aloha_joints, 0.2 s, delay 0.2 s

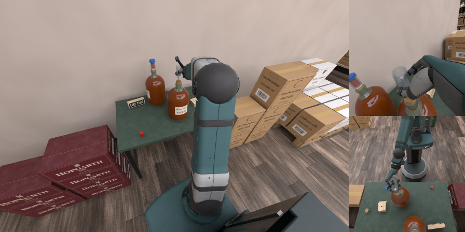R joints 26 19 100 -2 68, 693 -262 390, 79 24 -57, 29 -96 0, 19, tips 16 23 124, 16 69 125, 7 45 63. Torso joints 521. Camera 11 135 794, 61 -32 -72, -47 -88 0
[0.446, 0.332, 1.738, -0.027, 1.180, 0.20, 0.016, 0.023, 0.124, 0.016, 0.069, 0.125, 0.007, 0.045, 0.063, 0.521]

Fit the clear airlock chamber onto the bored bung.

[0.448, 0.343, 1.754, -0.054, 1.184, 0.04, 0.018, 0.042, 0.119, 0.018, 0.051, 0.120, 0.007, 0.045, 0.063, 0.521]
